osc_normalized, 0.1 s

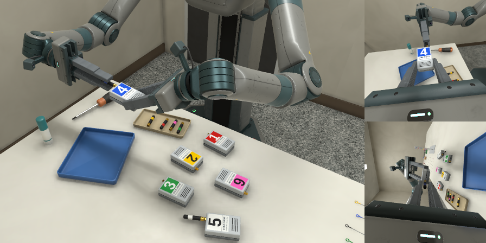R 698 105 201, -17 97 -15, 1 -15 -99, 18. L 694 210 192, 15 -84 -51, -99 -17 0, 49. Camera 1135 745 702, -58 -49 -65, -65 76 0

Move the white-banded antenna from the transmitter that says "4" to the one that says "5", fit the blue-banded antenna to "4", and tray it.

[0.002, 0.002, 0.000, 0.000, 0.000, 0.000, 0.99, 0.000, 0.000, 0.000, 0.000, 0.000, 0.000, 0.38]
